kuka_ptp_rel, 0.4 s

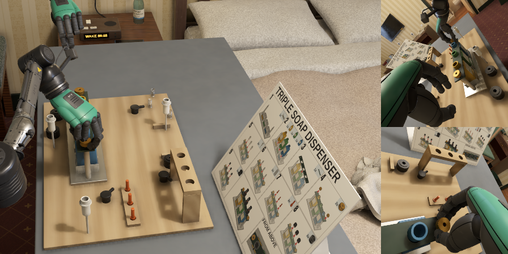R joints 103 34 -78 115 59 -115 110, 502 -95 129, 2 3 -100, 78 -63 -1, 17, tips 15 29 124, 23 60 124, 7 63 125, -10 43 56, -22 41 51. L joints 137 82 -110 100 143 -73 -66, 476 278 203, 12 -28 -95, -15 94 -29, 28, tips 15 -25 124, 24 -68 125, 7 -68 125, -10 -40 66, -21 -39 60. Torso joints 168. Base. Camera 483 -1173 902, 20 80 -56, 98 -22 4

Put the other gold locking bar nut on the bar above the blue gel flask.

R: PTP_REL {A1 20.47, A2 -12.48, A3 -23.61, A4 -18.70, A5 31.89, A6 0.53, A7 39.14}
R: GRIP(1.8)
L: PTP_REL {A1 -0.22, A2 -0.04, A3 0.58, A4 0.02, A5 -0.09, A6 -0.11, A7 0.28}
L: GRIP(27.7)
SET_torso({t1 -1.2})
